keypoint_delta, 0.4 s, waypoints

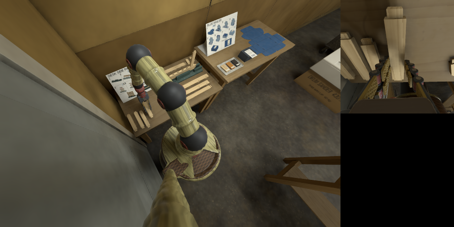R -206 984 461, 17 91 -38, 87 4 49, 33. Base. Camera 1040, 1 92 39, 100 -1 0

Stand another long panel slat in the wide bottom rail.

R646450603398476511382508484 B500500500
